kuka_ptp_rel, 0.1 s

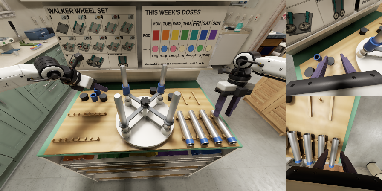R joints 99 60 -107 82 -79 96 20, 437 -416 78, -26 0 -97, 0 -100 0, 50. L joints 93 56 -97 102 -105 50 26, 605 212 130, 55 -28 -79, -44 -90 0, 53. Torso joints 385. Base. Head -3 44. Camera 152 -4 498, 72 -3 -69, -5 -100 0

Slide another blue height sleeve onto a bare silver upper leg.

R: PTP_REL {A1 0.08, A2 -0.01, A3 0.02, A4 0.00, A5 0.02, A6 0.09, A7 0.02}
L: PTP_REL {A1 -0.99, A2 -0.63, A3 -0.32, A4 -3.16, A5 -1.09, A6 -0.40, A7 1.17}
